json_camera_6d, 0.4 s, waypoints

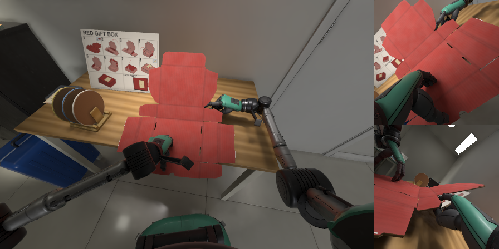R 117 -56 628, -67 36 65, -71 -55 -43, 0, tips 32 78 94, 28 108 120, 5 41 64, -10 37 58, -22 38 54. L -77 119 496, -2 63 78, -14 77 -62, 83, tips 15 2 124, 20 -96 125, 3 -95 125, -12 -97 122, -28 -97 106. Base. Camera 1246, 2 -63 -77
{"right": {"position": [0.117, -0.056, 0.628], "rotation": [-0.198, 0.752, -0.629, -0.715, -0.550, -0.432], "gripper": 0.000, "thumb": [0.032, 0.078, 0.094], "index": [0.028, 0.108, 0.120], "middle": [0.005, 0.041, 0.064], "ring": [-0.010, 0.037, 0.058], "little": [-0.022, 0.038, 0.054]}, "left": {"position": [-0.077, 0.119, 0.496], "rotation": [0.990, 0.121, -0.072, -0.140, 0.770, -0.623], "gripper": 0.083, "thumb": [0.015, 0.002, 0.124], "index": [0.020, -0.096, 0.125], "middle": [0.003, -0.095, 0.125], "ring": [-0.012, -0.097, 0.122], "little": [-0.028, -0.097, 0.106]}, "base": [0.000, 0.000, 0.000]}

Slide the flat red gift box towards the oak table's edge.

{"right": {"position": [0.083, -0.029, 0.594], "rotation": [-0.042, 0.771, -0.636, -0.877, -0.333, -0.345], "gripper": 0.000, "thumb": [0.032, 0.078, 0.094], "index": [0.030, 0.113, 0.118], "middle": [0.005, 0.041, 0.064], "ring": [-0.010, 0.037, 0.059], "little": [-0.022, 0.038, 0.054]}, "left": {"position": [-0.078, 0.129, 0.505], "rotation": [0.989, 0.127, -0.072, -0.143, 0.741, -0.656], "gripper": 0.083, "thumb": [0.015, 0.002, 0.124], "index": [0.022, -0.096, 0.126], "middle": [0.005, -0.096, 0.126], "ring": [-0.012, -0.097, 0.122], "little": [-0.028, -0.098, 0.106]}, "base": [0.000, 0.000, 0.000]}
